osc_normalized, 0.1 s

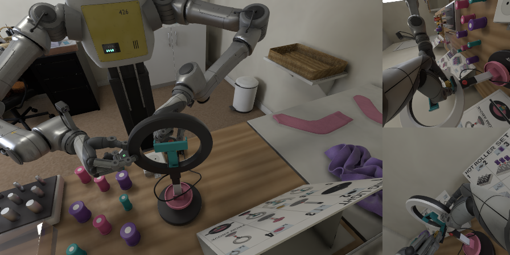R 702 -53 1064, 19 98 -10, 98 -19 0, 3, tips 17 41 132, 17 72 134, 7 49 68, -11 47 60. L 687 48 1020, 89 -8 -45, 9 100 1, 7, tips 16 -36 133, 16 -70 135, 7 -48 68, -11 -46 60. Base. Camera 1039 -23 1405, -70 26 -66, 37 93 -3

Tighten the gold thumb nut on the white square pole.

[0.000, 0.000, 0.000, 0.000, 0.000, 0.000, 1.00, 0.000, 0.000, 0.000, 0.000, 0.000, 0.000, 0.000, 0.000, 0.000, 0.000, 0.000, 0.000, 0.000, 0.003, 0.000, -0.010, 0.003, -0.020, 1.00, 0.000, 0.000, 0.000, 0.001, 0.009, -0.009, 0.000, 0.000, 0.000, 0.000, 0.000, 0.000, 0.000, 0.000, 0.000]
